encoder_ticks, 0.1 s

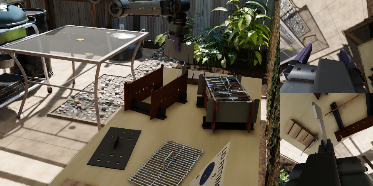R joints -1 3 59 99 16 -101 6, 215 -608 235, 1 0 -100, -99 -14 -1, 7. L joints 7 -2 -18 99 0 -107 18, 450 111 276, 0 0 -100, 0 -100 0, 94. Torso joints 678. Base. Camera -711 -1831 661, 46 79 -40, 87 -50 0
2033,2081,2724,3180,2236,896,2119,7,2132,2021,1841,3176,2051,831,2254,94,678,0,0,2048

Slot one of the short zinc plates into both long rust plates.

2040,2077,2790,3178,2187,897,2009,0,2133,2021,1840,3176,2051,831,2254,94,679,0,0,2048
